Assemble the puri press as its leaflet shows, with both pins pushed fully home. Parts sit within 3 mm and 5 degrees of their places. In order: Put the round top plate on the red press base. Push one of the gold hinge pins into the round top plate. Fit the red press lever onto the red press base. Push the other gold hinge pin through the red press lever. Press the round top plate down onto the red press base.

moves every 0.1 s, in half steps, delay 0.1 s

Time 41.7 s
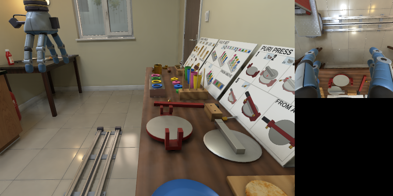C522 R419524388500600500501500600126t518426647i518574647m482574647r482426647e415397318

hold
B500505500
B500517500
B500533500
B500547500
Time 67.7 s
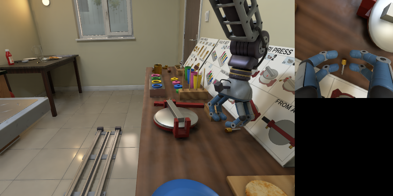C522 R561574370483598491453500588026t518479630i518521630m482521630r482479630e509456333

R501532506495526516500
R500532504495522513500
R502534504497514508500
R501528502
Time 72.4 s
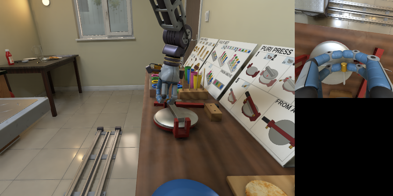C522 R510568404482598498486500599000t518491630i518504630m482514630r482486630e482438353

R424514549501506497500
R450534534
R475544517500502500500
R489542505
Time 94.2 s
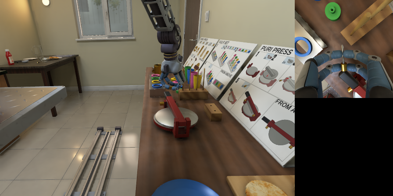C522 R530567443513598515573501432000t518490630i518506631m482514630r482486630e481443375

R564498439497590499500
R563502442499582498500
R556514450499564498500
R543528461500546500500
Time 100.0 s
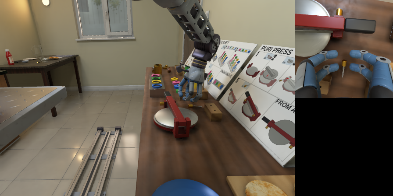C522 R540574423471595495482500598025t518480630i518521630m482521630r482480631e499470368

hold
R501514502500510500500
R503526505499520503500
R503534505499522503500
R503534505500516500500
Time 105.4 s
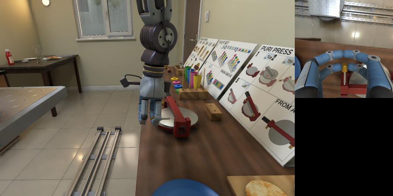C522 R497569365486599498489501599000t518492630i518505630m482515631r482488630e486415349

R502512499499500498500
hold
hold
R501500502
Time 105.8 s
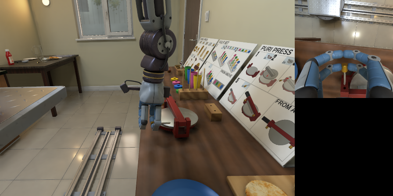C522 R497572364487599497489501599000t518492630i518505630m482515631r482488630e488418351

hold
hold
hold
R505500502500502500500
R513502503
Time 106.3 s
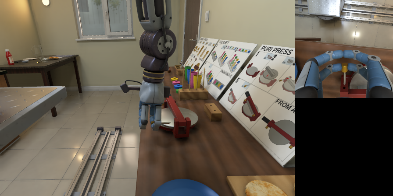C522 R497572365487599497489501599000t518492630i518505630m482515631r482488630e488418351

R517502503
R521500501
R523498502
R523500502
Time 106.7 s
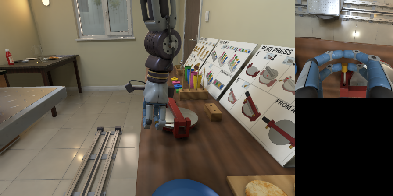C522 R501572365487599497489501599000t518492630i518505630m482515631r482488630e489419350

R526500503
R530500503
R532500502
R530500501
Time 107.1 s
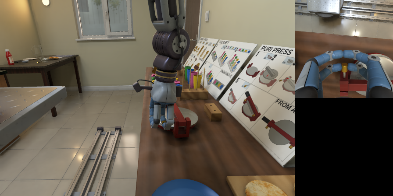C522 R507572366486599497489501599000t518492630i518505630m482515631r482487630e491420349

R525500501
R521500503r500503499
Rt500498500i500502500m500499499r500501499
R504500500t500491501i500510501m500502500r500496500
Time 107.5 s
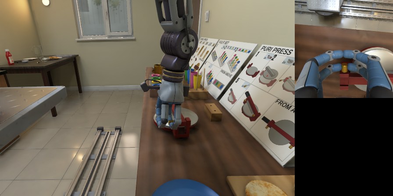C522 R512572366486599497489501599000t518492630i518505630m482515631r482487631e493421347

Rt500487501i500515501m500505500r500493500
Ri500514500m500505500r500493500
hold
Rt500499500i500503500
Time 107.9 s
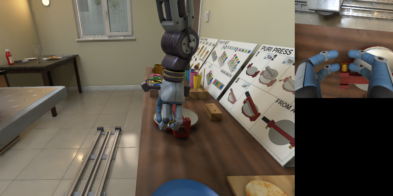C522 R512572366487599497489501599023t518480631i518519631m482520631r482481631e493421347

hold
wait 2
R493484499
R491466500499502498500t500503500i500498500m500498500r500502500
R512452507501508497500t500507500i500495500m500495500r500505500
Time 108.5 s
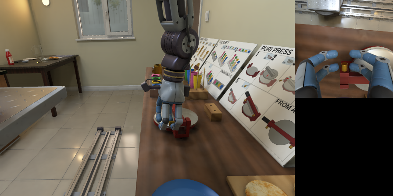C522 R511571366487599497489501599025t518479631i518520631m482521631r482479631e493420347

R544456516501516497500i500495500m500495500
R577476524501530493500i500495500m500495500r500505500
R596500533500544491500t500502500i500495500m500495500r500505500
R607514536499552489500t500502500i500495500m500495500r500505500
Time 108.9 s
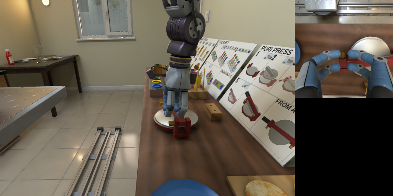C522 R519563369490599499501501600014t519486631i518516631m482516631r482484631e491416344

R606518534498554487500t500503500i500495500m500495500r500505500
R594522532498548487500t500504500i500495500m500495500r500505500
R578530526497538490500t500504500i500495500m500495500r500505500
R554534518499522494500t500504499i500495500m500495500r500505500
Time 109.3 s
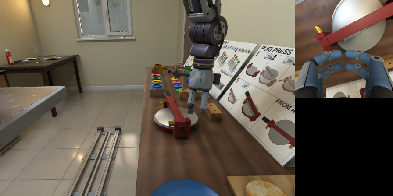C522 R540566376497600500537501593005t519489631i518510631m482511631r482490631e498425345

R531536509t500504500i500495500m500495500r500505500
R514538506t500504500
R508542503t500502499i500496498m500496498r500504498
R503540501t500503498i500495497m500495497r500505497
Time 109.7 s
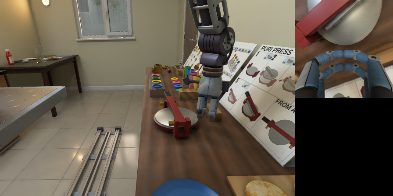C522 R548574379499600500546500589000t519493632i518506632m482507632r482494632e503434347

R502534499
R500522500
hold
hold
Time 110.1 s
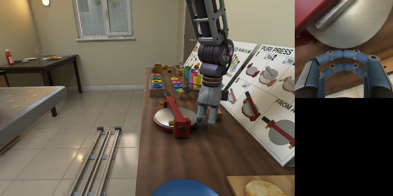C522 R549581379500600500546500589000t519493631i518506631m482506631r482494631e505440349

Rt500502498
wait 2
R495500503r500504498
R492500506i500496498m500496498
R490500507r500503498
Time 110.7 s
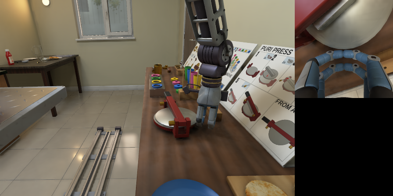C522 R548581379500600500546500589000t519493631i518505631m482506631r482494631e505440349

R491500504t500502499i500497498
R491500504m500497498
R491500504t500504498i500494496m500494496r500506496
R494500505t500505496i500491494m500491494r500509494
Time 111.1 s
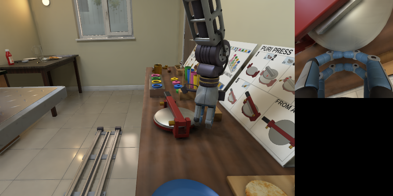C522 R547581380500600500546500589000t519493631i518505631m482506631r482494631e504439350

R496500504t500506496
Rm500491495r500509495
hold
Ri500491495m500490495r500510495
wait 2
R496500504
R492500506
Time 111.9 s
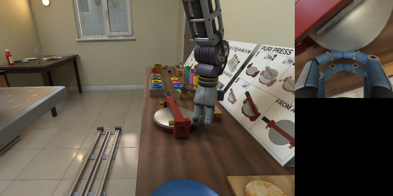C522 R546581380500600500546500589000t518493630i518504630m482506631r482494631e503439350

hold
hold
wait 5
R495498503
R492498502
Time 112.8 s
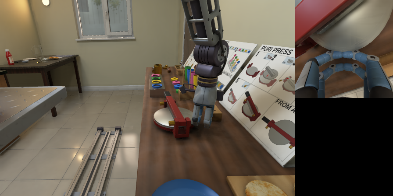C522 R546581380499600500546500589000t518493631i518504630m482506631r482494631e503439350

hold
R495500503
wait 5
R507488501
R520472499i500492495m500491495r500509495
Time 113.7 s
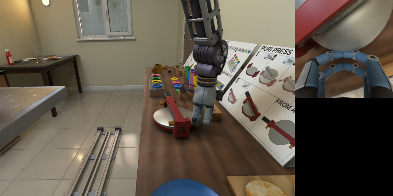C522 R545581380500600500546500589000t518493631i518504630m482506631r482494631e503438350

R529442504t500499499i500501498m500499498r500501498
R524420508t500485503i500517502m500515501r500485501
R504404504t500477502i500527502m500526501r500474501
R485404496t500477502i500526502m500525502r500475502
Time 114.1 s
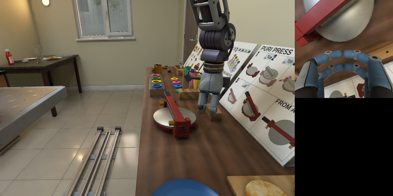C522 R550568381500600500546500589010t518485632i518511631m482512631r482489631e502433347

R476418492m500517500
R481440494
R489468496
Rt500500499m500501500
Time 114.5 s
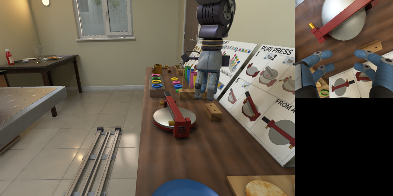C522 R546552380500600500546500589050t518467633i518532632m482533632r482468632e495420344

hold
hold
hold
hold
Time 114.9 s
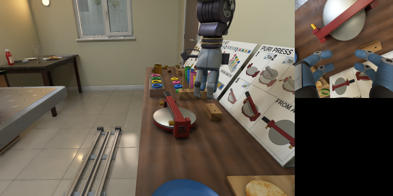C522 R546552380500600500546500589050t518467632i518533632m482533632r482468632e494419343

hold
hold
hold
hold
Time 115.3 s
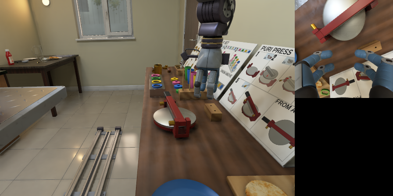C522 R546552380500600500546500589050t518467632i518533632m482533632r482468632e494419343

done
